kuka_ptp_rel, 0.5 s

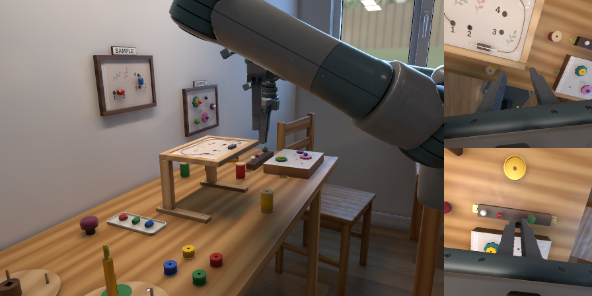R joints 101 23 -96 80 -84 85 -140, 715 -103 91, 10 3 -99, 28 -96 0, 12. L joints 126 36 -106 110 119 -86 108, 523 159 213, 0 0 -100, 63 -77 0, 51. Torso joints 555. Base. Camera -62 858 380, 70 -67 -25, -70 -72 -3

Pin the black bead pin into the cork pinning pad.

R: PTP_REL {A1 0.15, A2 0.55, A3 0.12, A4 0.66, A5 0.04, A6 0.19, A7 0.12}
R: GRIP(0.2)
